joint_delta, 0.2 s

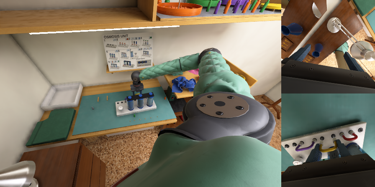R joints 64 71 -93 104 -102 67 64, 631 -491 106, -7 4 -100, -49 -87 0, 54. L joints 26 106 -21 134 104 -84 37, 470 494 514, 0 0 -100, 0 -100 0, 110. Torso joints 920. Base. Head -43 46. Camera 119 -55 840, 50 -47 -73, -68 -73 0

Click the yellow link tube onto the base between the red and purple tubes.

R497499499499497496501493 L499499501500500499500500 B500500500 E501500
